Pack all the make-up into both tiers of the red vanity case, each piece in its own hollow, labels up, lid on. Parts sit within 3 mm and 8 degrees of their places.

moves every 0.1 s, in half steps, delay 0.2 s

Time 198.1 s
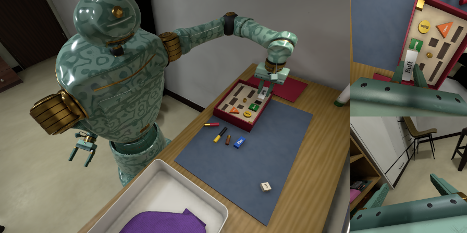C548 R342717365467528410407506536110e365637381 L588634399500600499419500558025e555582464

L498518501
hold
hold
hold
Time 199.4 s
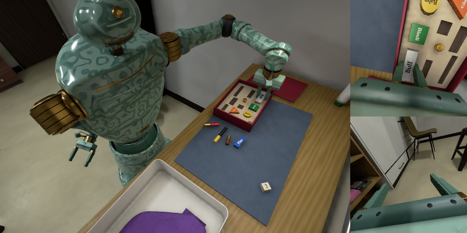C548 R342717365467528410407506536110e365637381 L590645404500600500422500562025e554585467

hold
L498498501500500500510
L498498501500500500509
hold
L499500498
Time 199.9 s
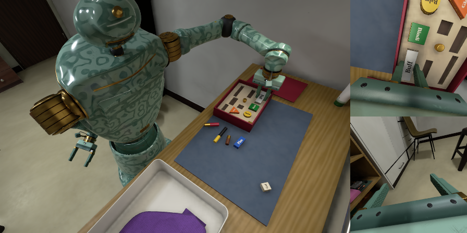C548 R342717365467528410407506536110e365637381 L590645404500600500422500562034e554585467

L499492498
L500476500
L498456494
L495442481500496500500
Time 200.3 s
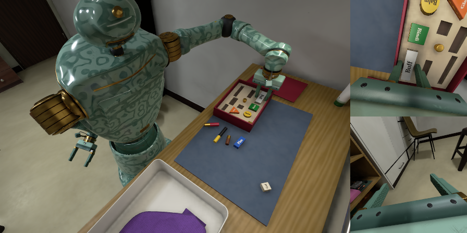C548 R342717365467528410407506536110e365637381 L590644404500600500422500562034e554585467

L489444456500490500500
L481460426500482500500
L475480406500476500500
L475496396500474500500
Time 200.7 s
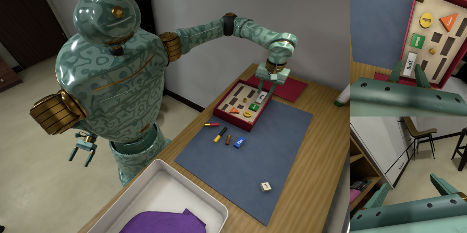C548 R342717365467528410407506536110e365637381 L589633398500600500419500558034e555582464

L474508397500474500500
L474514397500476500500
L472514395500476500500
L472514395500476500500
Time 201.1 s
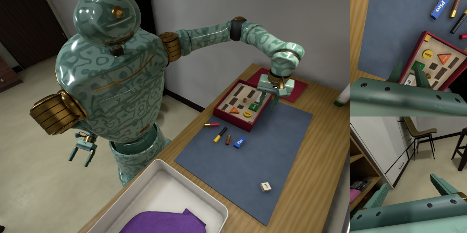C548 R342717365467528410407506536110e365637381 L583633376500600500409500542034e561581448

L474516394499474498500
L475516396499474498500
L475516396499476498500
L474514397497476500500
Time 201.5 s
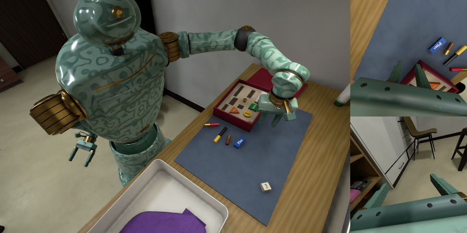C548 R342717365467528410407506536110e365637381 L577637354500600501403500525034e564583428

L472514395497476500500
L475514396499474498500
L475516396499474498500
L475518396499476498500
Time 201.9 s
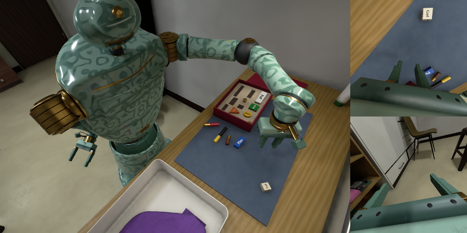C548 R342717365467528410407506536110e365637381 L572640333500600500400500508034e561586407

L477518401499478498500
L482518411499480498500
L486518433499484498500
L491516456499490498500
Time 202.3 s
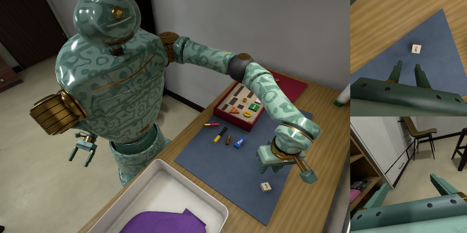C548 R342717365467528410407506536110e365637381 L566644312500600500400500490034e551588385

L499512478499494498500
hold
hold
hold
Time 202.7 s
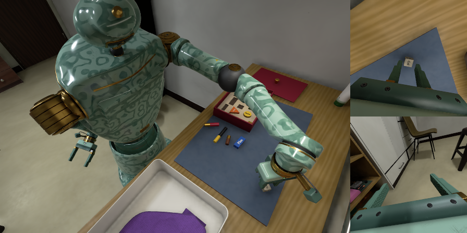C548 R342717365467528410407506536110e365637381 L564647304500600500401500483034e540590372

L500498500
L500500500
L498508501
L498518501
L498524501
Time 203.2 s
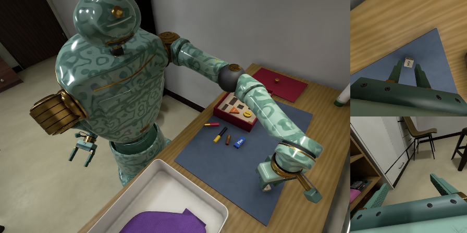C548 R342717365467528410407506536110e365637381 L565647304500600500401500483034e541590372

L500524500
L498516501
hold
hold
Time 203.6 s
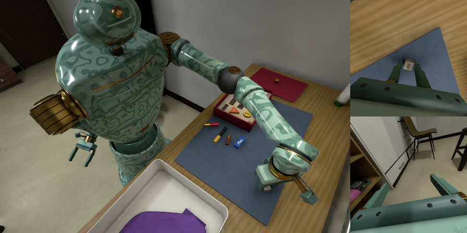C548 R342717365467528410407506536110e365637381 L564651304500600500401500483034e540592372

hold
L500498500500500500485
hold
hold
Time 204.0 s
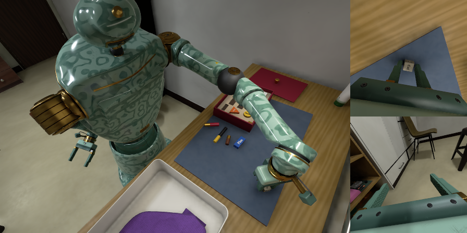C548 R342717365467528410407506536110e365637381 L564652304500600500401500483032e540593372

hold
hold
L500500500500500500493
L500500500500500500504
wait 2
